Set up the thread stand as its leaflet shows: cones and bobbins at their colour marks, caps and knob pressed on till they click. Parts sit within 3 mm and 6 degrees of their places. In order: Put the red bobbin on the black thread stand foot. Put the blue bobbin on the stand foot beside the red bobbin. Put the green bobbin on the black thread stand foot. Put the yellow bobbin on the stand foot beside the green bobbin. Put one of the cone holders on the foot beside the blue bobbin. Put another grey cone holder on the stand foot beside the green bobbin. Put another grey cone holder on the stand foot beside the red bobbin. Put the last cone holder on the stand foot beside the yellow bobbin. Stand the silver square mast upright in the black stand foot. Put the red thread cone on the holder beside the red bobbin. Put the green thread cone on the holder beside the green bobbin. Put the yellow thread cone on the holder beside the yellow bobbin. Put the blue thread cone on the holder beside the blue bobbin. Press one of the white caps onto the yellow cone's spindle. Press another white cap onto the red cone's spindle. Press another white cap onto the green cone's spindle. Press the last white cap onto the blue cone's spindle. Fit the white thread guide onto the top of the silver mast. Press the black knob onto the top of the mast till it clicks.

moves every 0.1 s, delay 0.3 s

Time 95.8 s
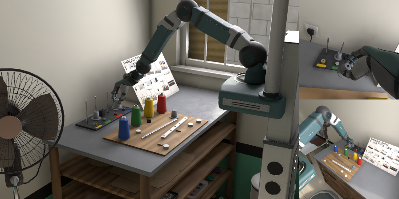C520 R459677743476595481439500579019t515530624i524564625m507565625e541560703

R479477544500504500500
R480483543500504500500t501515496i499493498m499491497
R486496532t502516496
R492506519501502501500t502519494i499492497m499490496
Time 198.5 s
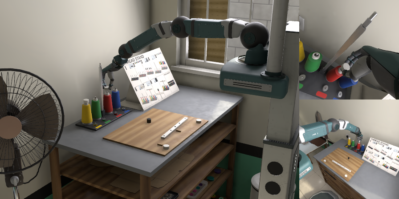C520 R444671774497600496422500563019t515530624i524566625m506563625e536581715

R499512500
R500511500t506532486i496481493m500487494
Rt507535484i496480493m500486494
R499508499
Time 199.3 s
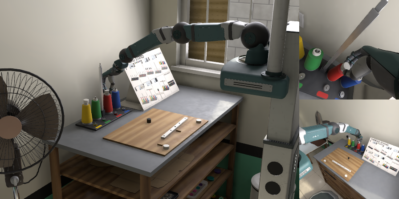C520 R444676774496600497422499563014t513532623i526564625m507559623e537587715

R500504500
R500501500
R500498500
R500495500t509536483m500490495
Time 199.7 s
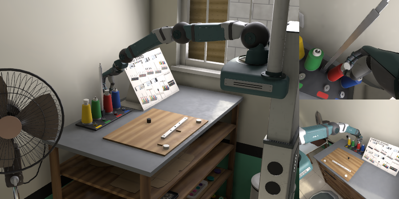C520 R444676774496600497422499563015t513531624i524564625m505558623e536587715

R499495500
hold
hold
Rt505519494i498489497m501494498
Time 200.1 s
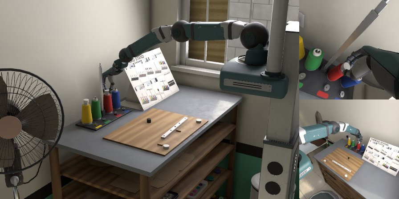C520 R444675774497600496422500562015t513531624i524565625m505559624e536585715

Rt499500500i500499500m500499500
Rt500498500i500502500m500502500
Rt500497500i500504500m499504500
Rt501493500i500508500m500509500
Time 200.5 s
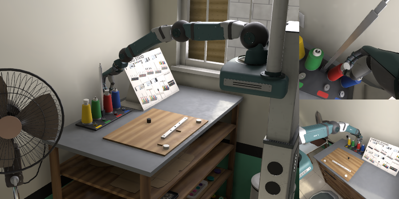C520 R444675774497600496422500563016t514531624i524565625m505559624e536585715

Rt501493500m501511500
Rt501495500i500502500m502507501
Rt501499500
hold
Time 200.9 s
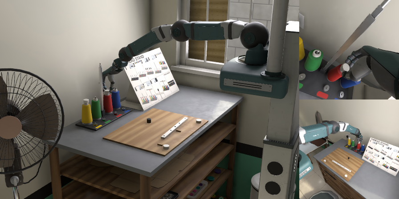C520 R444674774497600496422500562029t514524624i524571625m505566625e536585715

hold
R503491497
R507483493
R518485481501498500500
R530494469501497500500
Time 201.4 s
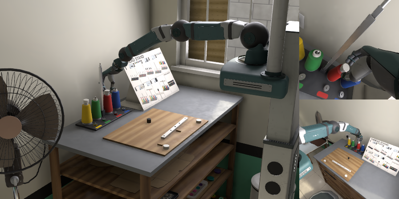C520 R444674774497600496422500562035t515522624i524572625m506571625e536585715

R536502462501497500500
R538509461501497499500
R538512461501496499500
R537513461501496499500
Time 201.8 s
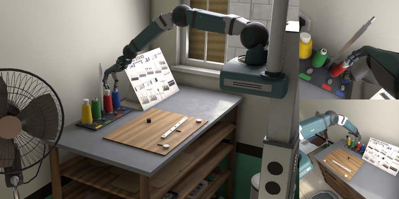C520 R451669766496600497421498561035t515522624i524572625m506571625e537564713

R536512460501496499500
R536512459501496499500
R535512459501495499500
R534513458501495499500
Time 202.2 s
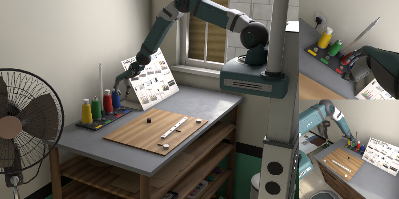C520 R467673750496600500418497557035t515522624i524572625m506571625e539550709

R532512457501494500500
R531512456501494500500
R529512455501493499500
R528513454501492499500
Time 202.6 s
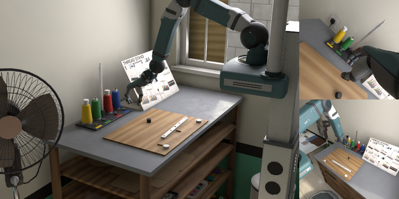C520 R483678732496600501414496550035t515522624i524572625m506571625e539545705

R527512452501491499500
R526512451501490500500
R524512451501489500500
R523512450501488500500
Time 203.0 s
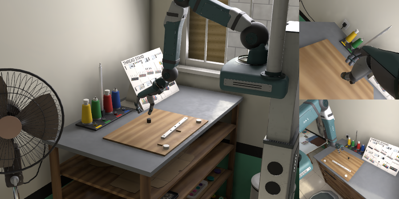C520 R496683714496600503409495541035t515522624i524572625m506571625e536545699

R523512450501487500500
R524512450501487500500
R523513451501486499500
R522514454501486499500
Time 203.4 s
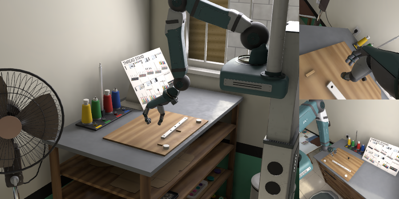C520 R506688693496600505403495526035t515522624i524572625m506571625e531549690

R516514465500489500500
R510513478500493500500
R504509489
hold
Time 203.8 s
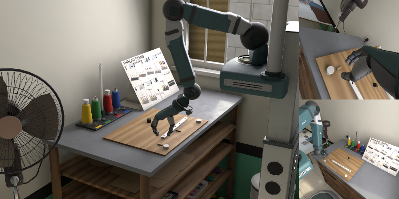C520 R516694674495600506400495505035t515522624i524572625m506571625e525557676

hold
hold
hold
R500507500
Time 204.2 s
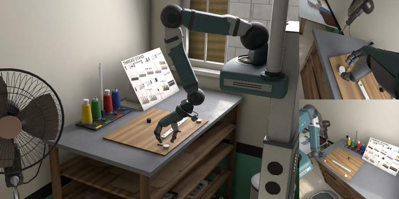C520 R519697668495600505400495499035t515522624i524572625m506571625e523562671

R500513500
R500516499
R500514499
R501509500
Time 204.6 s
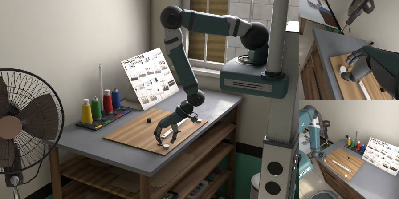C520 R519699668495600505400495499035t515522624i524572625m506571625e523563671

hold
hold
Rt500505500i500495500m500495500
hold
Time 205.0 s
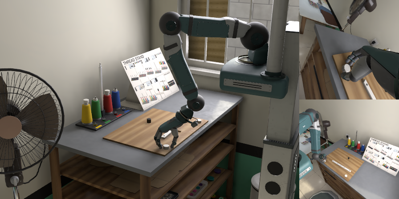C520 R519704668495600505400495499034t515522624i524572625m506571625e522569670

Rt500505500i500495500m500494500
Rt500505500i500495500m500495500
Rt500505500
Rt501506498i499497499m500497498
Rt502520494i498492497m499491496
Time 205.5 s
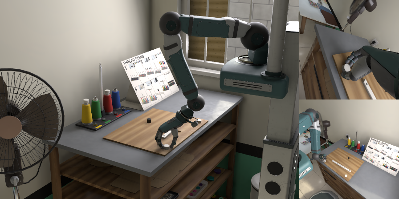C520 R519704668495600505400495499027t515525625i524567625m506566626e522569671

Rt503529489i498487495m499487494
Rt502527491i498488496
Rt502526491i498487496m500487495
Rt502525491
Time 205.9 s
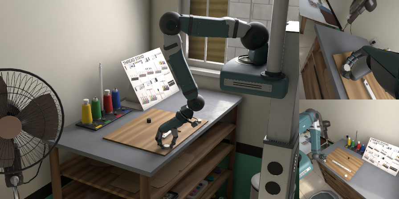C520 R519704668495600505400495499021t515527624i524563625m506564625e522569671

Rt501523492i498488496m500489495
Rt501520494i498490497m500490496
R498495501t500516495i499493498m500492497
R495487504500501500500t500514496m500493497
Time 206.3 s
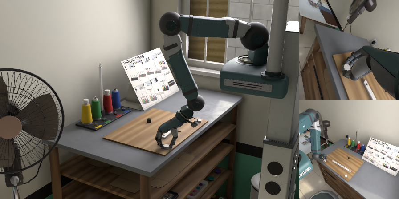C520 R519704668495600505400495499019t516529624i524563625m506563625e522569671

R487479513500504500500t500513496
R476475524500507500500i499494498
R467476532500508500500
R462480536500508500500t501516496i499493498m499492497
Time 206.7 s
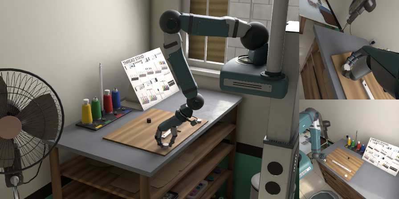C520 R518702668495600505400495499020t515528624i524563625m507564625e522566671

R461483538500508500500t501518495i499492498m499491497
R461484538500508500500t501519494i498491497m500490496
R461485539500507500500
R461486539500506500500t501517495m500491496
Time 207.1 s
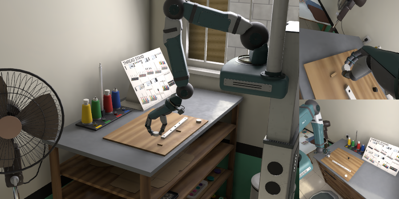C520 R505692680495600506401495510020t515528624i524563625m506563625e527553680

R461486539500506500500i499492498
R461486539500506501500
R461486539501505501500
R461486539501504500500
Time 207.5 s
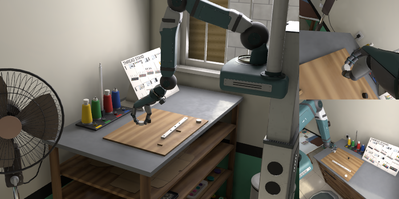C520 R488686696496600506402495521020t515528624i524563625m507563625e531547687

R461486538500504500500t501516495m500492497
R462486538500504500500i498493498
R461486539500504501500t501515496
R461486539500504501500
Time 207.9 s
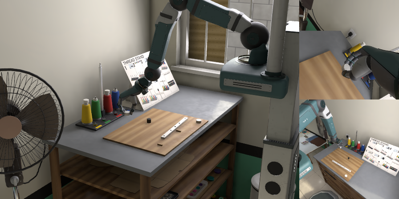C520 R471680713497600506404495528020t515528624i524563625m506563625e533547693

R461486538500503501500
R461486538501503501500
R461488538501503501500
R461489538
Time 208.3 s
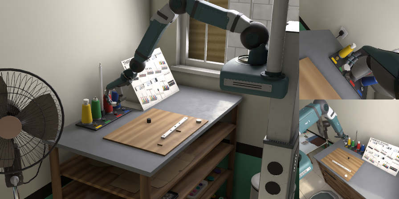C520 R454674729497600506406495534020t515528624i524563625m507563625e533552698

R466493532500502500500
R475499523
R486502514501501501500
R495502506
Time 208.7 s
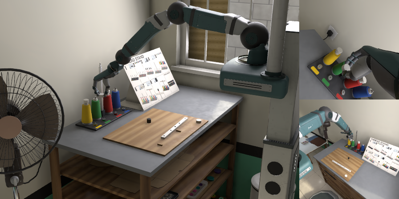C520 R438669745498600507408495538020t515528624i524563625m507563625e531565703

hold
hold
hold
hold
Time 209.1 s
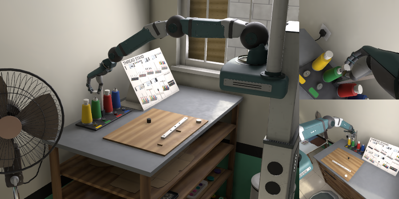C520 R430669752498600507408495539020t515528624i524563625m507563625e530578705

R500504501t501525491i499488496m499488495
R500509501t503535485i498483493m499483492
R500511501t504535485
R499510501t505536484i496482493m499481491
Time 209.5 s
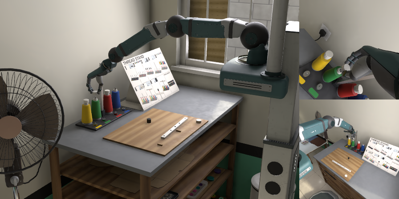C520 R430669752497600507408495539020t515528624i524563625m507563625e530578705

R500511500
R500511500
R500511500
R500511500
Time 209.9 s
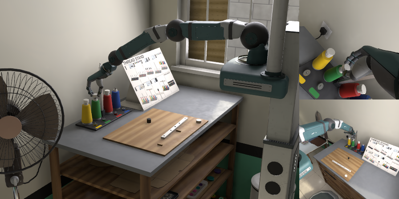C520 R430673752497600507408495539018t513529624i525562625m507563625e530582705

hold
R500510500
hold
hold
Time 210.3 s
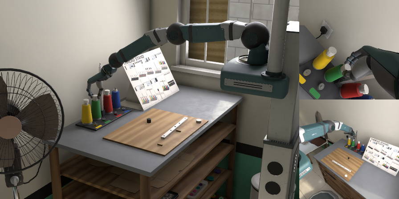C520 R430675752497600507408494539017t513529624i524561624m506562624e530586705

R500506500
R500502500
R500498500
R500495500
hold
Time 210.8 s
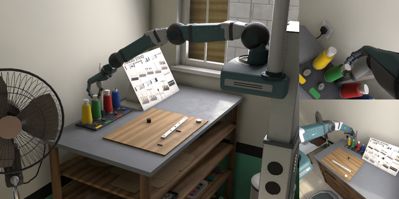C520 R430675752497600507408494539017t513529624i524561624m506562624e530586705

hold
Rt504529489i498487495m499487494
Rt501510498i499495499m500495499
R500497501t500499500i500501500m500501500
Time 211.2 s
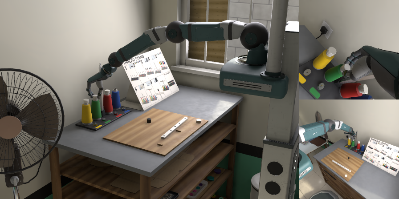C520 R430675752497600507408495539018t513529624i524562625m506562624e530584705

Rt500497500i499503500m500503500
Rt500496499i500505500m500505499
Rt501495500i500509500m500508500
Rt502496500i500506500m500506500
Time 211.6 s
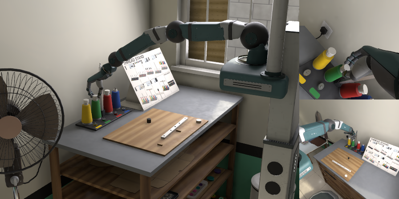C520 R430674752497600507408495539021t513527624i525563625m506563625e530584705

Rt502499500
hold
hold
hold
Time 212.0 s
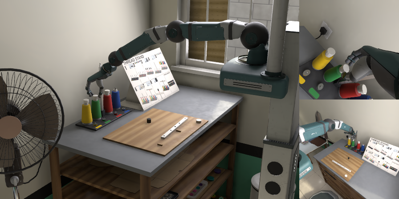C520 R430674752497600507408495539034t514521624i524571625m506571625e530583705

R504491498
R510483496500501500500
R525484491499502501500
R542494485
R551503482499502500500
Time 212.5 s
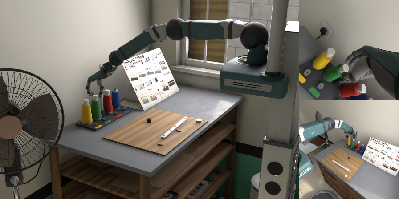C520 R431671752497600507408495539034t515522624i524571625m506571625e530581705

R553509482499503500500
R553512485498504500500
R554512489498504500500
R555512493499505500500
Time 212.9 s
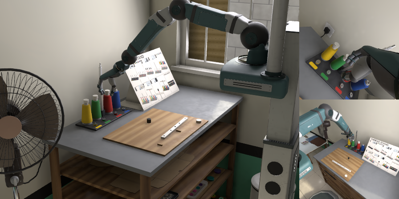C520 R449670745496600506410493542034t515522624i524571625m506571625e533559704

R556512495499506500500
R556513498499506500500
R555513500499507500500
R555512501498508500500
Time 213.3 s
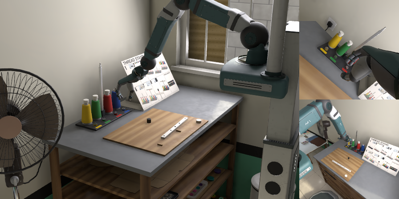C520 R472675741495600505413493549034t515522624i524571625m506571625e538548705

R555512502498509500500
R556512503499509500500
R556513503499509500500
R556513503499510500500
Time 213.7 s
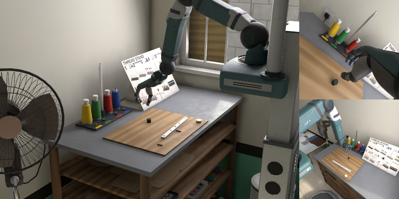C520 R496680740494600504419493558034t515522624i524571625m506571625e543545710

R556512503499511500500
R556512503499512500500
R556512503499513500500
R556512503499514500500
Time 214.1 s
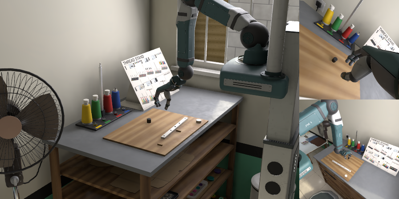C520 R519685741494600503428493569034t515522624i524571625m506571625e548546718

R556512502499514500500
R556513503499515500500
R553514503499515500500
R540515502500511500500
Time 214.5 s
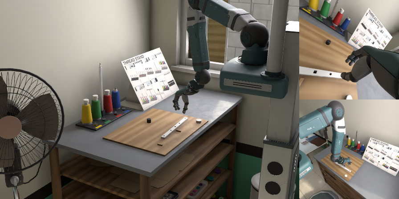C520 R543690741493600502443494582034t515522624i524571625m506571625e556551728

R525514501500507500500
R513509501500504500500
hold
hold
